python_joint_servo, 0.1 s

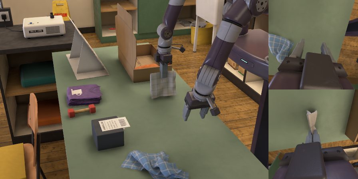R joints -1 27 39 93 -1 21 1, 425 -185 124, 0 -1 -100, 1 -100 1, 6. L joints 18 33 35 85 34 39 -138, 443 231 143, 1 -37 -93, -100 1 -1, 60. Torso joints 812. Base. Camera 917 1208 815, -21 -86 -47, -97 24 -1
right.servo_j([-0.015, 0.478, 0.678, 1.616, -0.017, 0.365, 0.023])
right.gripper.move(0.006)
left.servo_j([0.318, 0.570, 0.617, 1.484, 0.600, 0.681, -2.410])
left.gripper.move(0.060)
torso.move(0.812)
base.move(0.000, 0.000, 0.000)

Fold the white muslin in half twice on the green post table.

right.servo_j([-0.028, 0.496, 0.683, 1.605, -0.018, 0.354, 0.037])
right.gripper.move(0.004)
